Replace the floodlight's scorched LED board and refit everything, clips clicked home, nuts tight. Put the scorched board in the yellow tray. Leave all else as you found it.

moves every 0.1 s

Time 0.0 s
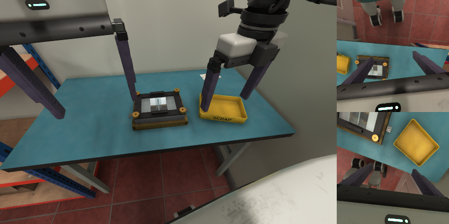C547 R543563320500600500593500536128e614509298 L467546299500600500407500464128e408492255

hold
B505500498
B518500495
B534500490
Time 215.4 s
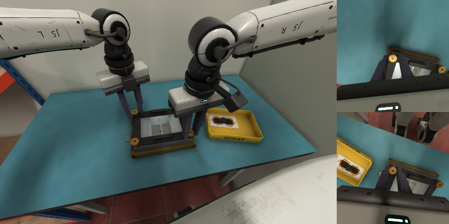C547 R519586308500600500403500475023e593505312 L472586329500600500578500563033e422511274

R500500500500554500500 L500500500500446500500
R500500500500555500500 L500500500500446501500
R500500500500555500500e497488495 L501500500500446500500
R500500500500554500500 L500500500500446500500
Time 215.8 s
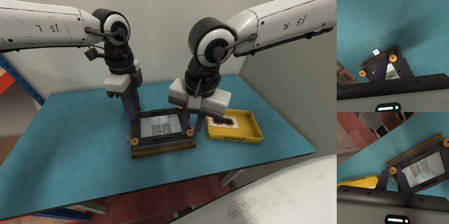C547 R519586308500600500411500546023e592500310 L472586329500600500517500599033e424506272

R500500500500551500510 L499500500500449500481
R501500500500534500500 L500500500500466500500
R501500500500514500500 L501500500500486500500
L500500500500496500500
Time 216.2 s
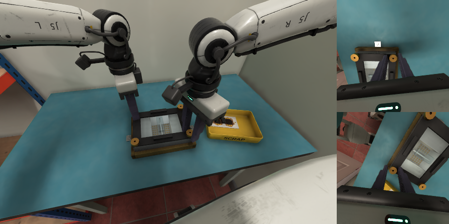C547 R519586308500600500446500584033e591498308 L472587329500600500466500594033e426503272

R500500500500501500500
hold
hold
hold
hold
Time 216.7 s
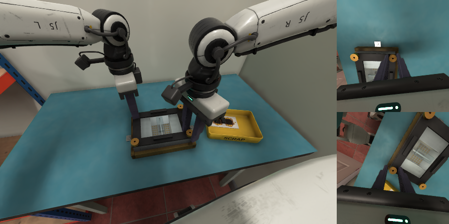C547 R519586308500600500446500584033e591498308 L472586329500600500465500594024e426503272

R500500500500477500500 L500500499500523500500
R500500500500454500500e501507503 L500500499500546500500
R500500500500446500500 L500500499500554500500
R500500500500445500500 L500500500500555500500
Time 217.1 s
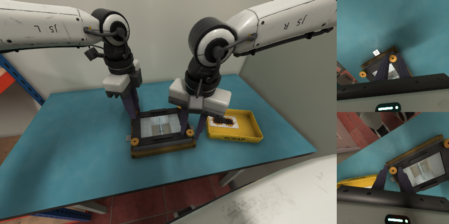C547 R519586308500600500406500534033e592500310 L472586329500600500529500596024e424506272

R500500500500445500500 L501500500500555500500
R500500500500446500500e501507503 L501500500500554500500
R500500500500446500500 L501500500500554500500
R500500500500446500500 L501500500500554500500
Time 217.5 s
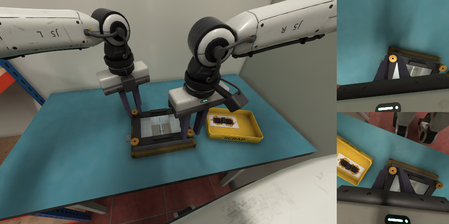C547 R519586308500600500407500463033e593504312 L472586329500600500585500552024e422511274

R500500500500446500500e502509504 L501500500500554500500
R500500500500446500500 L501500500500555500500
R500500500500446500500e501508503 L501500500500555500500
R500500500499445500500 L501500500500554500500
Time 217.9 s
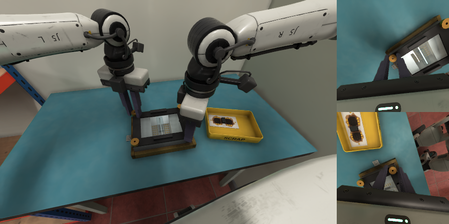C547 R519586308500600500474500403033e593508313 L472586329500600500593500463024e421514274

R500500500499445500500e501506502 L501500500500554500500
R500500500500446500500 L501500500500555500500
R500500500500446500500 L501500500500555500500
R501500500500446500500e501507502 L502500500500554500500e501503501
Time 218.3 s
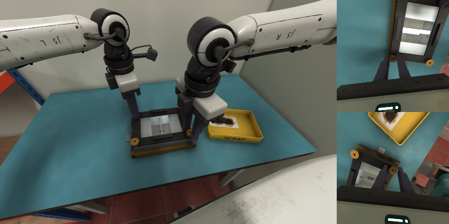C547 R519586308500600500544500410033e593512314 L472586329500600500545500411024e420518275

R500500500500446500500 L502500500500554500500
R500500500500446500500e500506502 L502500500500555500500
R500500500500446500500 L502500500500555500500
R500500500500445500500e500506502 L502500500500554500500
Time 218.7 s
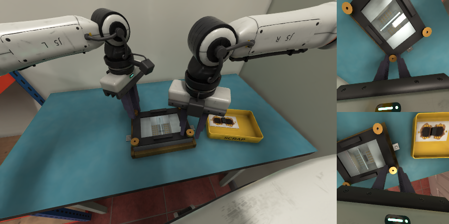C547 R519586308500600500596500472033e594515315 L472586329500600500465500406024e420519275

R501501500500445500500 L502500500499554499500
R500500500499446500500 L502500500499555499500
R500500500500446500500e499503501 L501500500500555500500
R500500500500446500500 L501500499500554500500
